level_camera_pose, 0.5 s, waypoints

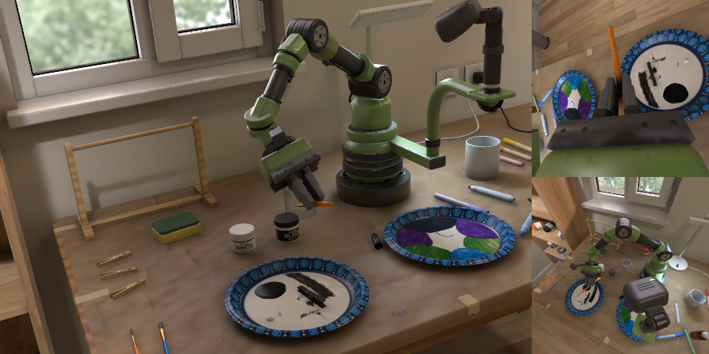R 42 451 1003, 46 65 -60, -88 26 -40, 11. Camera 1372, -3 37 93, 100 9 0
R511613501546565440412526460011

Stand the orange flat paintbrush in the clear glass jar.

R512593540551527418414518452000
